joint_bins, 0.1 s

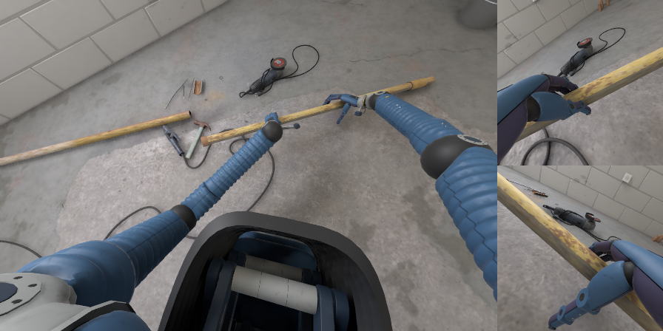R joints 85 18 -87 24 -28 46 104, 965 -211 69, -11 41 -91, 74 64 20, 112, tips 15 -22 141, 23 105 142, 6 105 142, -10 106 137. L joints 42 14 -35 97 -13 -67 74, 774 60 152, 20 -25 -95, -88 -47 -6, 23, tips 20 -55 142, 23 -98 142, 6 -88 143, -12 -85 137. Torso joints 12. Camera 282 20 958, 31 18 -93, 21 -97 -12

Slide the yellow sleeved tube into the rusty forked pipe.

128 128 128 128 128 128 128 245 128 128 128 128 128 128 128 128 128 128 128 128 128 128 128 128 128 128 128 18 128 128 128 128 128 128 128 128 128 128 128 128 128
